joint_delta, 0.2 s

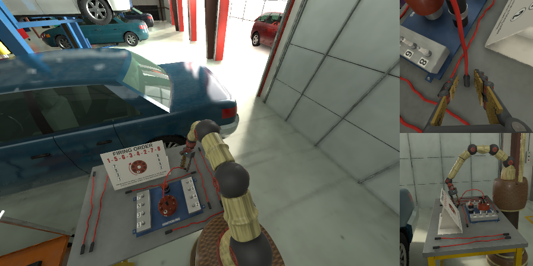R joints 0 52 26 68 25 55 43, 627 99 31, -29 35 -89, 86 50 -9, 42. Torso joints 387. Base. Camera 59 166 1013, 66 -23 -72, -32 -95 0

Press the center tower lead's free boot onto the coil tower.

R502500501500505500494460 B500500500
